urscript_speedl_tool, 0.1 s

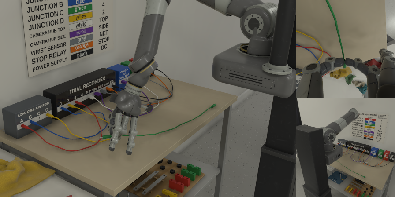R -106 688 1243, -37 91 -19, 35 -5 -94, 0, tips 0 -16 158, 30 105 171, 0 7 161, -30 96 176. Base. Camera 761, 1 40 92, 100 -3 0

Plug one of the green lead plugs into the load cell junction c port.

speedl(in_tool([-0.161, -0.138, 0.056, 0.40, -0.04, 0.97]), a=5)
rq_move(255)
set_thumb([0.000, 0.000, 0.000])
set_index([0.000, -0.011, 0.006])
set_middle([0.000, 0.000, 0.000])
set_ring([0.000, 0.000, 0.000])
set_base([0.000, 0.000, 0.00])
